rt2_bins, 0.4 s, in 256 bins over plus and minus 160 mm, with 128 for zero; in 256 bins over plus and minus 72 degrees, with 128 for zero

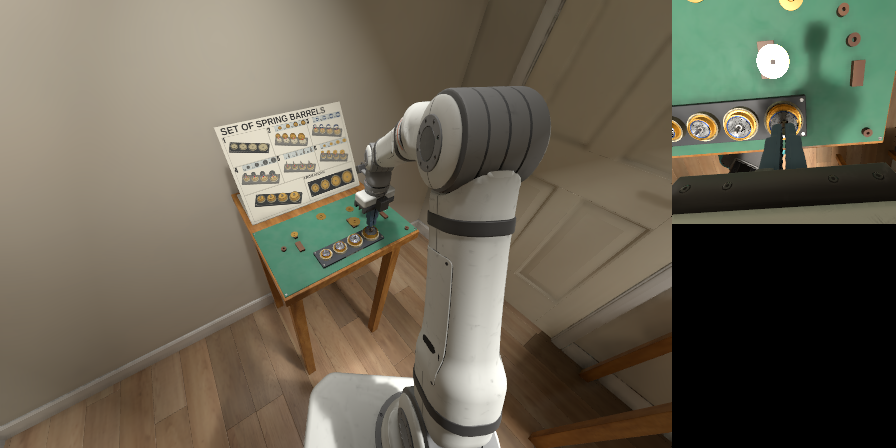R 568 79 67, 0 0 -100, 58 -81 0, 3. Base. Camera 6 155 595, 72 5 -70, 6 -100 0

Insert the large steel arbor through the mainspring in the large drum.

0 128 128 120 128 128 128 255 128 128 128
